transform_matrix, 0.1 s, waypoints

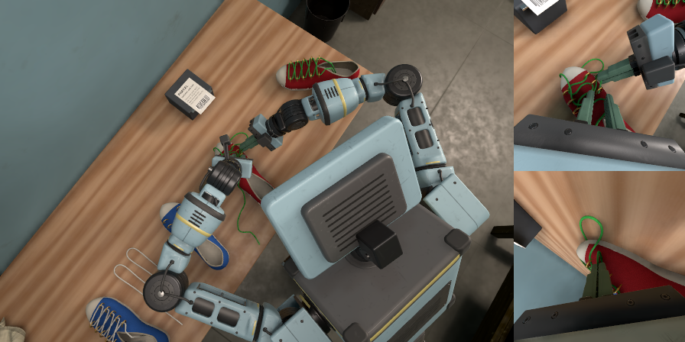R 564 16 62, 23 74 -63, -81 -20 -54, 1. L 537 60 110, 26 -40 -88, -74 -67 8, 20. Base. Camera 321 182 1175, 14 -13 -98, -64 -77 1
right matrix: 0.532 -0.813 0.235 0.564 -0.639 -0.204 0.741 0.016 -0.555 -0.545 -0.629 0.062; gripper: 0.001
left matrix: 0.620 -0.739 0.262 0.537 -0.629 -0.668 -0.397 0.060 0.468 0.082 -0.880 0.110; gripper: 0.020
base: 0.000 0.000 0.000

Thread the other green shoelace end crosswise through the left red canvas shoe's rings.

right matrix: 0.388 -0.900 0.201 0.559 -0.588 -0.074 0.805 0.019 -0.710 -0.430 -0.558 0.058; gripper: 0.000
left matrix: 0.611 -0.734 0.296 0.536 -0.600 -0.673 -0.432 0.060 0.517 0.087 -0.852 0.106
base: 0.000 0.000 -0.001
